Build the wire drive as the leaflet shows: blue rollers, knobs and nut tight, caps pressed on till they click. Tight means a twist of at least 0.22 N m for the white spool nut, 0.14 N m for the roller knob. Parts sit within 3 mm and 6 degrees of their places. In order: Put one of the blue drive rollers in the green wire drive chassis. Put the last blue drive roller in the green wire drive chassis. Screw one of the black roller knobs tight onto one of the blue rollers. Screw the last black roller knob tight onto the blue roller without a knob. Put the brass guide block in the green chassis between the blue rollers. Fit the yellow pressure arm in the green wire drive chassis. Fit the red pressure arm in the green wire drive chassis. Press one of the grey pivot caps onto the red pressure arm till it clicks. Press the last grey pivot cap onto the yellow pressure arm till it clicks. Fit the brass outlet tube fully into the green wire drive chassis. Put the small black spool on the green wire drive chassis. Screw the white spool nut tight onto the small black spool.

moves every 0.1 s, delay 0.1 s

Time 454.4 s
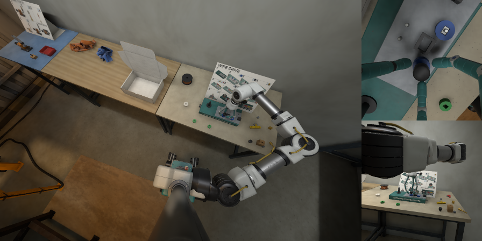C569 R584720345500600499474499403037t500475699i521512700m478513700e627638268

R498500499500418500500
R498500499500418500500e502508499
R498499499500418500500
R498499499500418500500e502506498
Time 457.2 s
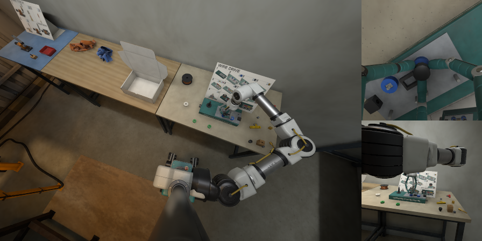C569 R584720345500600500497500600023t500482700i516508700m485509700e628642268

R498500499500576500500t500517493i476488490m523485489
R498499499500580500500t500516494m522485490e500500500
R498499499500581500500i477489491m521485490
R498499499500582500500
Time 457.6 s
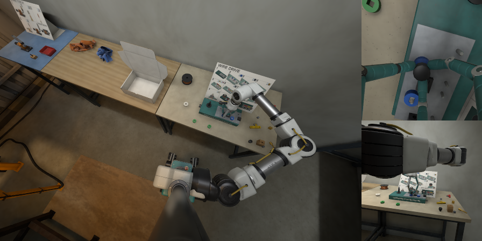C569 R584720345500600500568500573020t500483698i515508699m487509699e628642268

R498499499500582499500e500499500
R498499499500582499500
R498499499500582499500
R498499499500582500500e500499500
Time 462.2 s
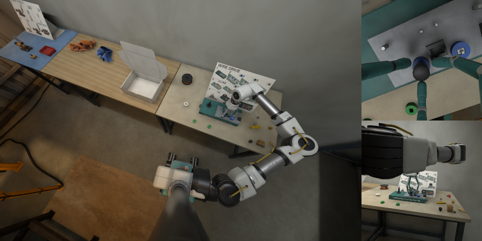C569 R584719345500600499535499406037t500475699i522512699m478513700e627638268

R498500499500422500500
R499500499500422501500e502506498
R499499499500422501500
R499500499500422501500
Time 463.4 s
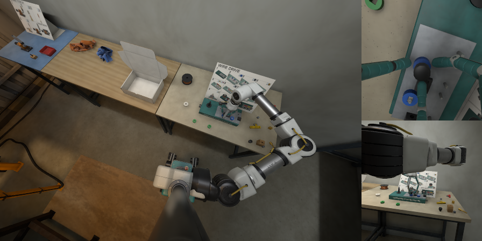C569 R584720345500600500554500584038t500475699i522512699m478513700e627641268

hold
hold
Rt500503500i497499500m503498499
Rt500505500i495498500m505497499
R499500499500501500500t500505500
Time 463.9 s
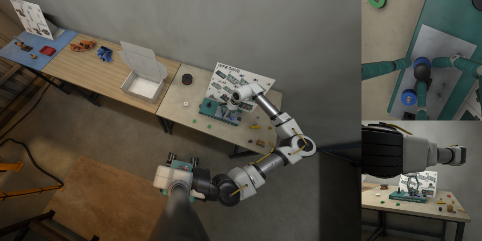C569 R584720345500600500552500585036t500476699i521512699m479512700e628642268

Rt500505500i496498500m504498500
Rt500505500i496497500m503498500
R498500499500505500500t500505500i496497500m503498500
R498500499500524500500t500501500i499499500m500499500
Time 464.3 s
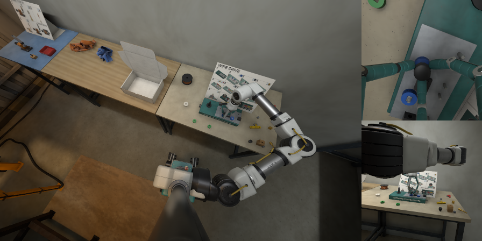C569 R584720345500600500553500585024t500482700i516510700m484509699e628642268

R498500499500546500500t500507497i491495496m508495497e500500500
R498500500500565500500t500514495i482490493m517490494
R498500500500575500500t500518493i476488490m522487491
R498500500500579499500
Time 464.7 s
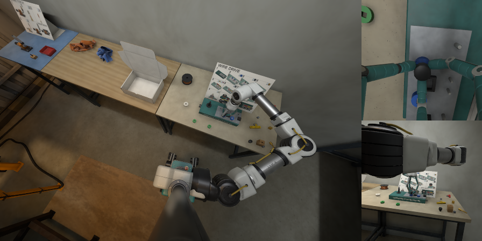C569 R584720345500600500580500561021t500484699i516508699m486509699e627641268

R499500500500580499500t500515495i479489492m518489493e500499500
R499500500500581499500t500516494i477488490m521488491
R499500499500582499500
R499500499500582500500
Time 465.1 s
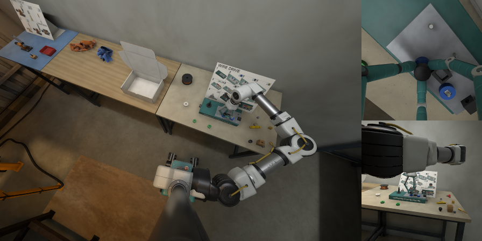C569 R584720345501600499598499482020t500484699i515508699m486508699e627640268

R499499499500582500500i477489491
R499499499500581499500e501500498
R499499499500577499500
R499499498500558499500
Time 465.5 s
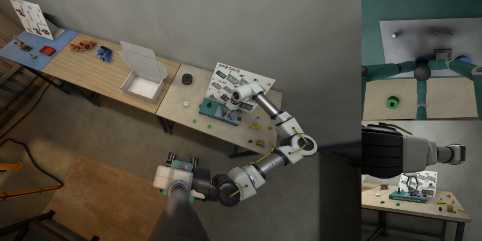C569 R584720345500600499550499413020t500484698i515508699m486508699e627639268

hold
hold
hold
hold
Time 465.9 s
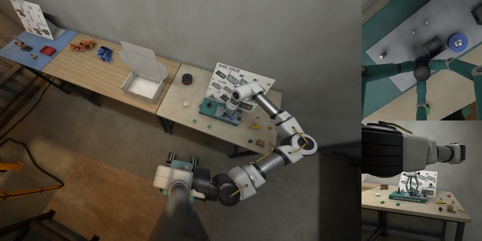C569 R584721345500600499503499400020t500484698i515508699m486508699e627639268

hold
R499499498500508500500t500520493i473486489m526487489
R499499498500515500500t500527489i465481482m535482482
R499499498500522500500t500528489i463481482m536481482
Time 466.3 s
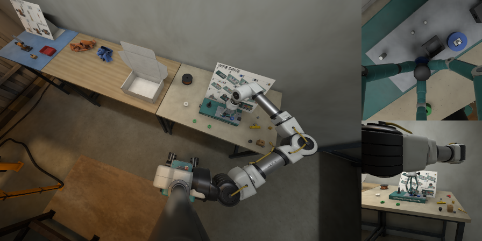C569 R584721345500600499500499400020t500484698i515508699m486508699e627639268

R499499498500524500500
R499499498500526500500
R499499498500526500500i463480481m536481481e501501499
R499499498500526499500
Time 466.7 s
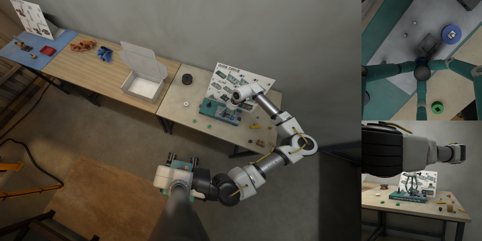C569 R584721345500600499476499403019t500485698i515508699m486508699e627639268

R499499498500526499500
R498499498500526499500i462483481m535479481
R499499498500526500500i460484481m533477482
R499499497500526500500
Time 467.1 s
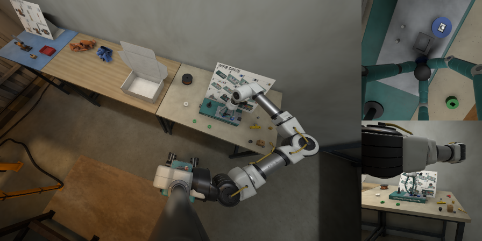C569 R584720345500600499450499413019t500485698i516506699m488510698e627638268

R499499497500527500500i459486481m532476482
R499499497500527500500
R499499497500526500500i458488481m530474482
R499499497499521500500e501500500
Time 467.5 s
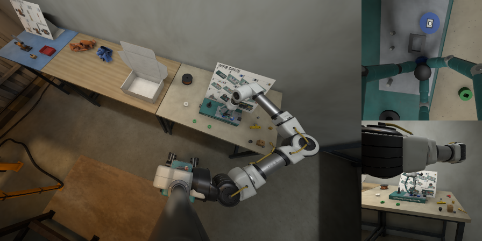C569 R584720345500600500428500430019t500485698i517505699m489511698e627638267

R499499497499516500500i457490481m529472482
R499499497499512500500
R499499497500511500500i456492480m528471482
R499500498500497500500
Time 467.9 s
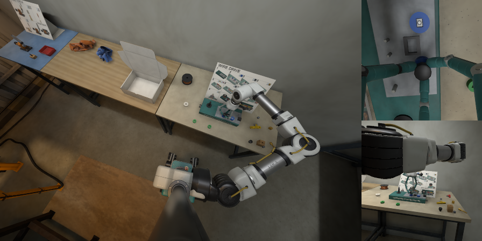C569 R584720345499600499416499445019t500485698i517504699m490511698e627636267

Rt501527489i455494480m527469482
hold
Rt501527489i454494480m527468482
hold
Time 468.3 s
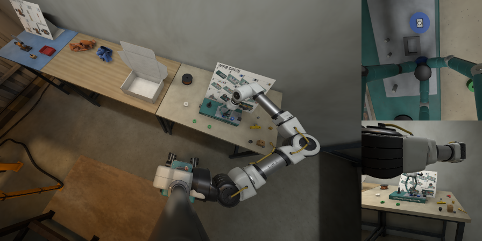C569 R584720345499600499417499444019t500485698i517505699m489511698e627637267

Rt500514495i478493492m516485492
Rt500500501i500499500m501500500
Rt500499500i501501500m499500500
Rt500499500m498500500
Rt500499499i501502500m499500500
Rt500498500i502502500m499500500
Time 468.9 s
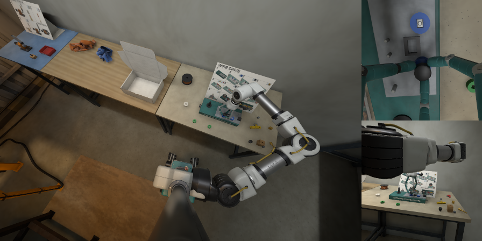C569 R584720345499600499418499443024t500483699i519505699m487513699e627637268

Rt500493500i504504500m493501500
Rt500493501i502504500m491500500
Rt500496501i501504501m494500501
hold
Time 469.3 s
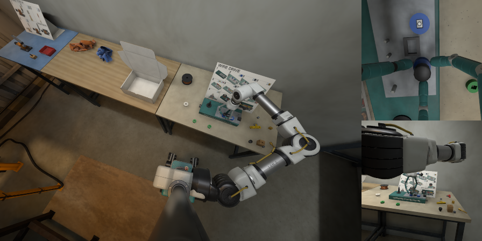C569 R584720345499600499418499443035t500476699i522510699m480513699e627637268

Ri500502500
Rm500499500
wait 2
R498492499
R499485498500499500500t500499500
R504477493501493500500
